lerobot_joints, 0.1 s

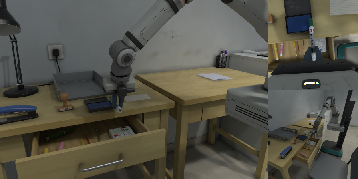R joints -74 50 85 -30 44 -82, 304 594 172, 35 -1 -94, -3 -100 0, 14. Torso joints 435. Camera -411 816 468, 88 -36 -30, -38 -93 0
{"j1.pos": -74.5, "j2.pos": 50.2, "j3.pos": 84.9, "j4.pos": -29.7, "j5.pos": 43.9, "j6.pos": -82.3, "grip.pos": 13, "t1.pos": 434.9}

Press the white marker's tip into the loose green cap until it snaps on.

{"j1.pos": -79.1, "j2.pos": 52.2, "j3.pos": 82.1, "j4.pos": -28.9, "j5.pos": 45.9, "j6.pos": -79.7, "grip.pos": 0, "t1.pos": 434.9}
